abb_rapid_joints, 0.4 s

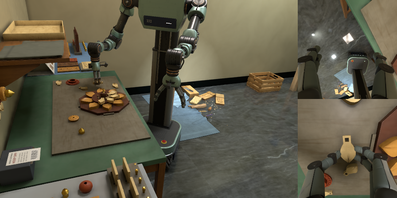R joints -3 23 104 23 -100 -36, 401 -344 57, 0 0 -100, 75 66 0, 29, tips 0 -23 145, 12 25 147, -12 22 146. L joints 51 0 47 0 -98 90, 656 237 160, 0 0 -100, 0 -100 0, 126, tips 0 75 145, 12 -74 147, -12 -74 147. Torso joints 773. Base. Camera 1687 456 720, -84 -27 -47, -33 94 5
T_ROB_R: MoveAbsJ [-3.3,23.0,104.4,23.5,-99.6,-35.6], vmax, fine, tool0;
T_ROB_R: g_MoveTo 29.5;
T_ROB_R: Set_thumb [0.0,-23.2,145.0];
T_ROB_R: Set_index [11.5,24.7,146.6];
T_ROB_R: Set_middle [-11.5,21.9,146.2];
T_ROB_L: MoveAbsJ [50.6,-0.1,47.5,-0.1,-98.0,90.1], vmax, fine, tool0;
T_ROB_L: g_MoveTo 126.1;
T_ROB_L: Set_thumb [0.0,75.1,145.4];
T_ROB_L: Set_index [11.5,-74.1,146.5];
T_ROB_L: Set_middle [-11.5,-74.1,146.5];
Set_torso [772.5];
Set_base [0.0,0.0,0.0];

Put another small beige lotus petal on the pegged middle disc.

T_ROB_R: MoveAbsJ [5.5,10.1,100.9,10.5,-106.0,8.2], vmax, fine, tool0;
T_ROB_R: g_MoveTo 14.4;
T_ROB_R: Set_thumb [0.0,-9.7,140.6];
T_ROB_R: Set_index [11.5,11.7,143.0];
T_ROB_R: Set_middle [-11.5,13.4,143.7];
T_ROB_L: MoveAbsJ [50.6,-0.1,47.5,-0.1,-98.1,90.1], vmax, fine, tool0;
Set_base [0.3,0.1,0.0];
